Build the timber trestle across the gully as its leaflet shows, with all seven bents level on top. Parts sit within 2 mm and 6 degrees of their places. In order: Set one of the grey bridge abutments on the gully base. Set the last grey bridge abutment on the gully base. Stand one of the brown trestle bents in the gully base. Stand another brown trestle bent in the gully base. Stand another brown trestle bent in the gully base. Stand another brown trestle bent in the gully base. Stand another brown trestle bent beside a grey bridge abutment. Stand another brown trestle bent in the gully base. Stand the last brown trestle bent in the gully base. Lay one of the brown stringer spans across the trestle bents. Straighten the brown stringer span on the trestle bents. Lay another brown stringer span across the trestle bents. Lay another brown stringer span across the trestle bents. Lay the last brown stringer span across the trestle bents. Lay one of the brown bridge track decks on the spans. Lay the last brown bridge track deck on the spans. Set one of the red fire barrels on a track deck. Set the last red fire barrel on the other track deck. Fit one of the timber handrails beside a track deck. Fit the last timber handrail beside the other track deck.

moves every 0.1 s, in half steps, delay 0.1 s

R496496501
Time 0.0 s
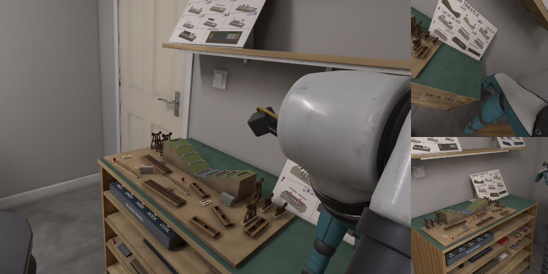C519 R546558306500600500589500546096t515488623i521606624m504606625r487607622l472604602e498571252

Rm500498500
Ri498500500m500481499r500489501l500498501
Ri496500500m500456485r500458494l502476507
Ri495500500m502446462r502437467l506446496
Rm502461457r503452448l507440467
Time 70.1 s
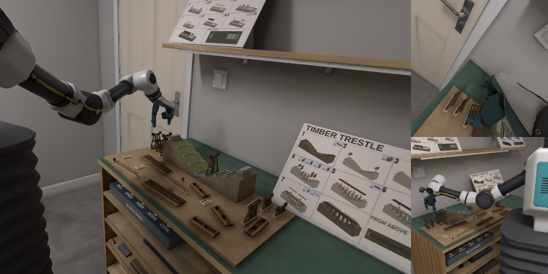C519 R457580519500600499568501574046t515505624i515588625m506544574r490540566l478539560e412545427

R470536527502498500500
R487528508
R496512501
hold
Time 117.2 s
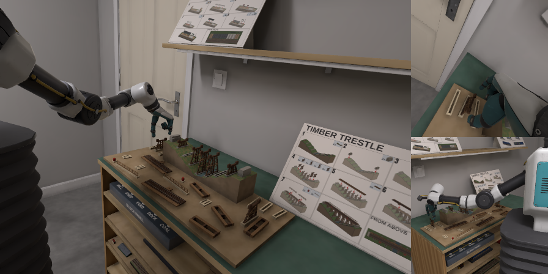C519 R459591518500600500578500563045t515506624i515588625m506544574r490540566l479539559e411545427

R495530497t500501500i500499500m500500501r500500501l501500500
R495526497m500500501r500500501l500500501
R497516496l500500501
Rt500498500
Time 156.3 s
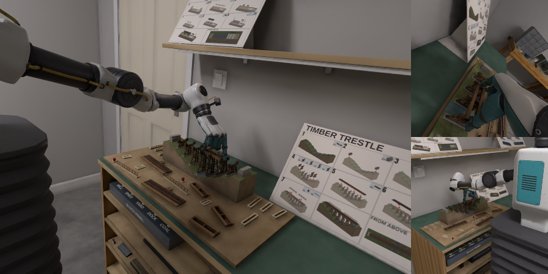C519 R517585456501600498569498428064t515493625i515600626m506545563r490543556l478542551e444526417

R498496498
hold
R498492498
R496480499
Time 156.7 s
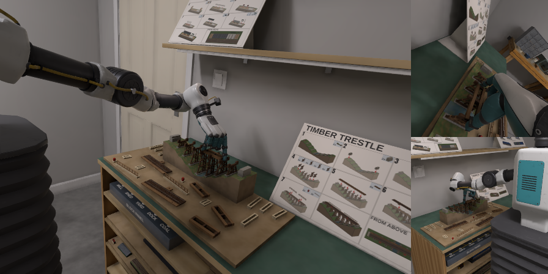C519 R517585456501600498569498428064t515493625i515600626m506545563r490543556l478542551e444526417

R495464497502498500500t500505500i500497500m500499511r500497510l501497509
R496458490502494500500t500511500i500491500
R499462480500486500500
R500474465500478500500t500509499i500495498
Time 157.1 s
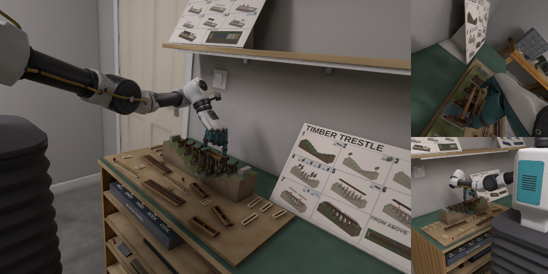C519 R517579455501600499571499430051t515501625i515592627m506543573r490540565l479539559e443531416

R501482453500470500500t500510500i500493499m500500501
R499488443500464500500t500511500i500490500
R500490439500460500500t500505500
R502494439500460500500t501503500m500500499l500500499
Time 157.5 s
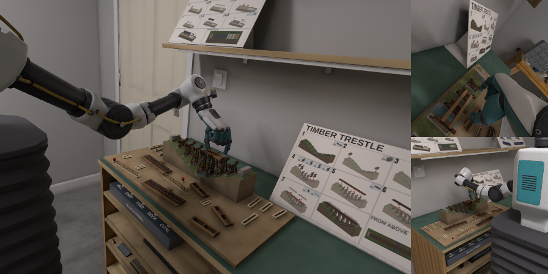C519 R518576446501600499584499446035t515513625i515582626m506543574r490540566l479539560e440546408

R502498439500460500500i500497500m499500500
R502502439500460500500t500502500i500496500
R502504437500458500500t499503500m500500501
R502506439500458500500t500505499i501494499m501500500
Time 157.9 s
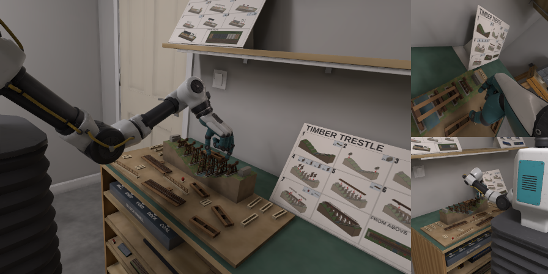C519 R519577434500600500596500471030t515515625i515577626m506543574r490540566l478539559e438559396

R502510439500458500500t500502500i500499500
R500514439500460500500
R502518437500460500500
R502522439500460500500
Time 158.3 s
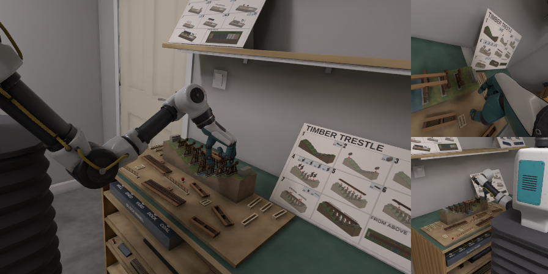C519 R520580422500600500600500498027t515518624i515576626m507543574r490540566l478539559e438567381

R502528439500458500500
R502540439500458500500
R501550441500460500500
R500564449500466502500
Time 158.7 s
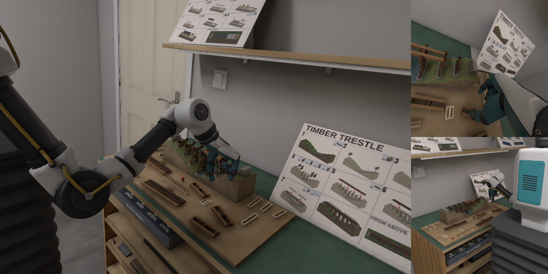C519 R521587410500600500596500526027t515518625i515576626m507543574r490540566l478539559e441572360

R500570462502474502500
R498564478502486500500
R498550490
R498526500
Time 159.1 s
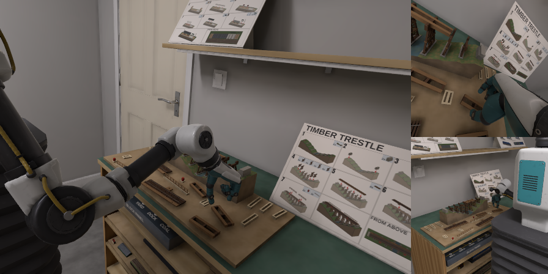C519 R521600404500600500591500541027t515518625i515576626m507543574r490540566l478539559e441572343

hold
R498498500500500500500
hold
hold
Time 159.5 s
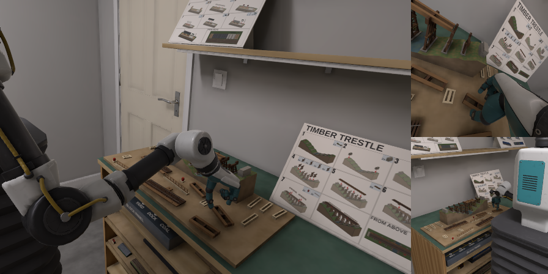C519 R521602404500600500591500541027t515518625i515576626m507543574r490540566l478539559e440573342

hold
hold
hold
hold
hold
R498498502
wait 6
R498478502t500489500i500511500
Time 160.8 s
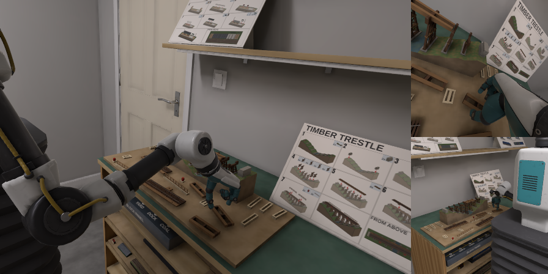C519 R521602404500600500591500541027t515518625i515576626m507543574r490540566l478539559e440573342

R499458504t500488500i500512500
R502432522500496500500
R503422542500490500500
R505416570502484502500
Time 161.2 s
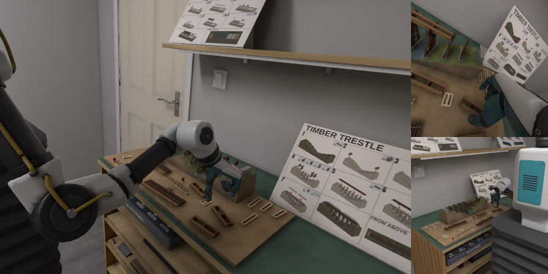C519 R522594406500600501591500542044t515506625i515587626m507543574r490540566l478539559e442572343

R506426588502480502500
R508436602502478502500
R509444608502476502500
R510454610504474501500
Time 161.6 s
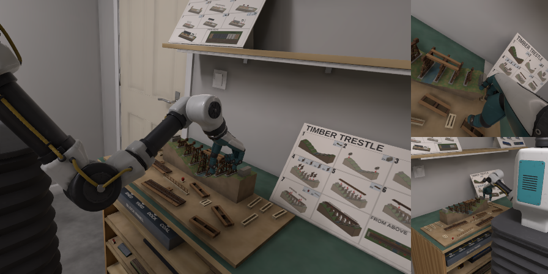C519 R523581423499600502584500554045t515506625i515588626m507543574r490540566l478539559e447568361

R509464608504474501500
R507480596504478501500
R504494576502482502500
R501512546
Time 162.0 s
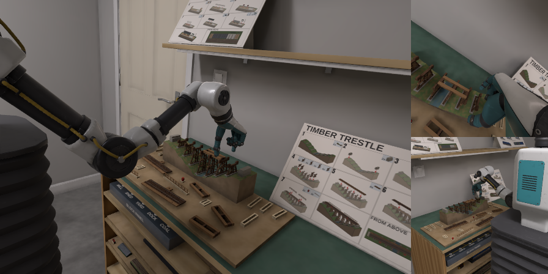C519 R525576443496600504574500567045t515506625i515588626m507543574r490540566l478539559e450560381

R500520522
R497516505
hold
hold
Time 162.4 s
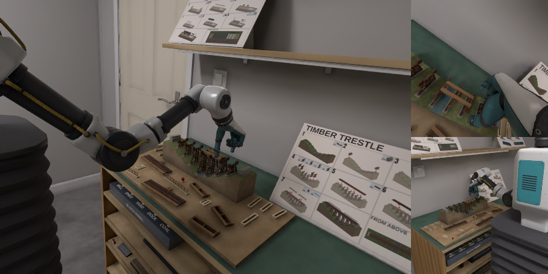C519 R526579448496600504572500569045t515506625i515588626m507543574r490540566l478539559e450558385

R498498500
R498498500500498500500
hold
hold
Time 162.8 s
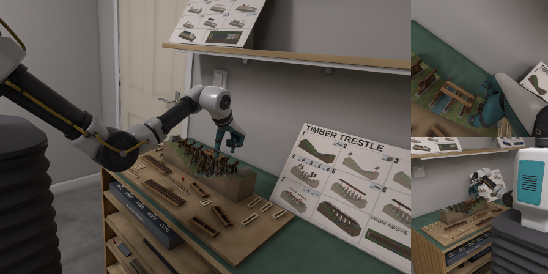C519 R526579448496600504572500570045t515506625i515588626m507543574r490540566l478539559e450558385

hold
hold
hold
R496496499
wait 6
R496508501497500496500t500503500i500498500
R496522501495500495500t500507500i500494500m500500498r500500498l501500498
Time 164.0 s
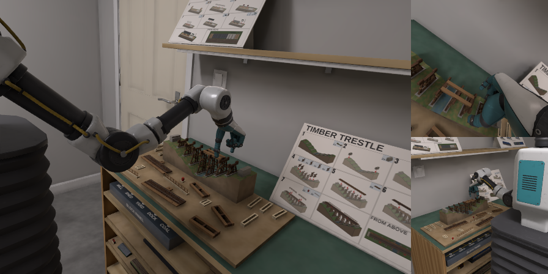C519 R526579448496600504572500570045t515506625i515588626m507543574r490540566l478539559e450558385

R496532501495500495500t500502500i500499500m499500500r501500500l501500500
R496526501495500495500t500498500r500500501l500500501
R496516501t500497500
Rm500500501
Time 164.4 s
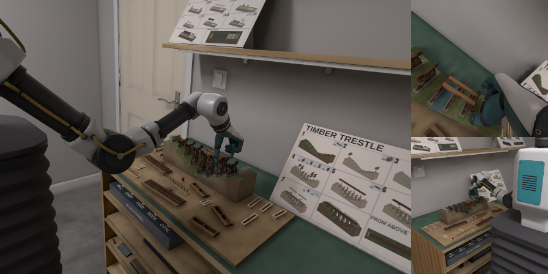C519 R525585448499600500572500570042t515508625i515586626m506543574r490540566l479539559e448560385

hold
hold
Rt500504500i500496500
hold
Rt500504500
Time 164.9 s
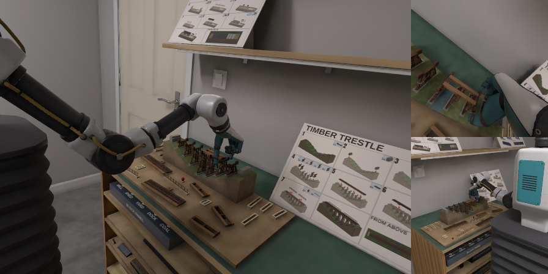C519 R525586448500600500572500570040t515509625i515584626m506543574r490540566l478539560e447560385

Rt500503500i500496500
Rt500503500i500496500
Rt500503500i500495500
Rt500501500i500499500
Rt500505499i500495499m500500498r500500498l501500499
Rt501508499i501492499m500500497r500500497l501500497
Rm500500497r500500497
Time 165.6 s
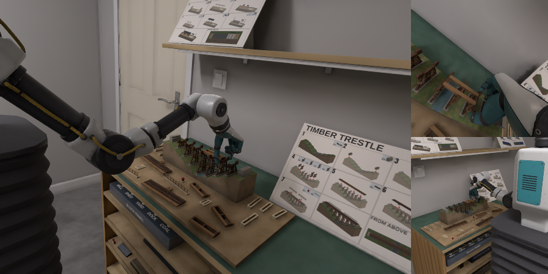C519 R525586448500600500572500570034t515513624i515580626m506543574r490540566l479539559e447560385

Rt500509499i501490499m500500497r500500497l501500497
R496496501m500500497r500500497
R494496503m501500497r500500497l500500498
Rm501500497r500500497l500500498
